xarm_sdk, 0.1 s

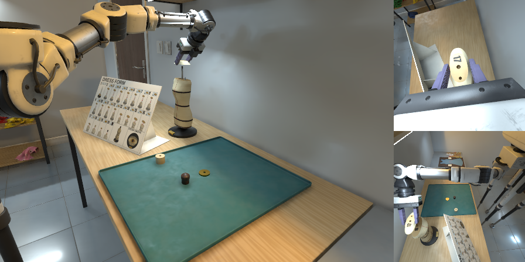R 849 392 353, -3 70 -71, 100 4 0, 46. Base. Camera 280 -532 447, 54 76 -37, 82 -57 2
arm.set_servo_cartesian([848.8, 392.4, 352.6, -179.8, -44.8, 92.3])
arm.set_gripper_position(356)
base.move(0.0, 0.0, 0.0)

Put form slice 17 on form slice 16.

arm.set_servo_cartesian([848.8, 392.4, 349.6, -179.8, -44.7, 92.4])
arm.set_gripper_position(325)
base.move(0.1, 0.0, 0.0)
